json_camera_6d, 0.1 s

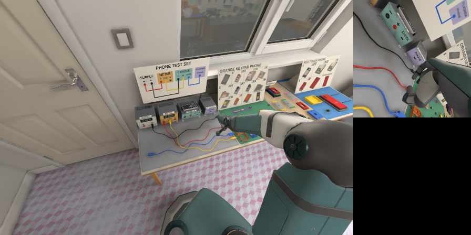R 296 51 775, 29 51 81, -20 -79 57, 12, tips 17 28 106, 18 66 108, 6 43 74. Base. Head 46 52. Camera 696, 0 -61 -79
{"arm": {"position": [0.296, 0.051, 0.775], "rotation": [-0.936, 0.329, 0.122, -0.203, -0.793, 0.575], "gripper": 0.012, "thumb": [0.017, 0.028, 0.106], "index": [0.018, 0.066, 0.108], "middle": [0.006, 0.043, 0.074]}, "base": [0.000, 0.000, 0.000], "head": [0.802, 0.909]}

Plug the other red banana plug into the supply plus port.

{"arm": {"position": [0.323, 0.057, 0.782], "rotation": [-0.862, 0.478, 0.170, -0.308, -0.759, 0.573], "gripper": 0.012, "thumb": [0.017, 0.028, 0.106], "index": [0.018, 0.066, 0.107], "middle": [0.006, 0.043, 0.073]}, "base": [0.000, 0.000, 0.000], "head": [0.802, 0.909]}
